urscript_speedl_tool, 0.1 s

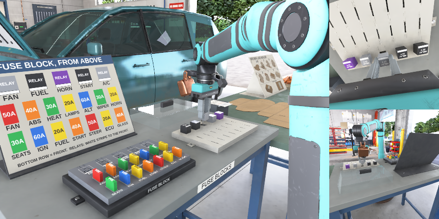R 152 292 936, 0 100 0, -68 0 -73, 27. Camera 354, 0 28 96, 100 -1 0

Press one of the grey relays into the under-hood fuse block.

speedl(in_tool([0.005, 0.194, -0.077, 0.00, 0.00, 0.00]), a=5)
rq_move(254)
